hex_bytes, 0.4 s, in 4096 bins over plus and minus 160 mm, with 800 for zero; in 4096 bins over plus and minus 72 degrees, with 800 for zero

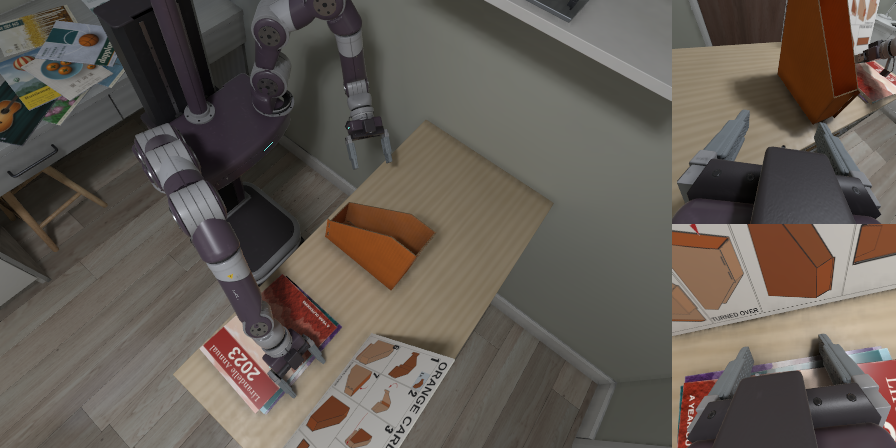R 10 995 86, 49 75 -44, -66 0 -75, 94. L 182 875 655, 25 47 -85, -96 -1 -28, 94. Base. Camera 1013, 8 89 45, 100 -9 0

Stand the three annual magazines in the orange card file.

57E7F55D48117FC7E90007FF8017FB800800800000800800800
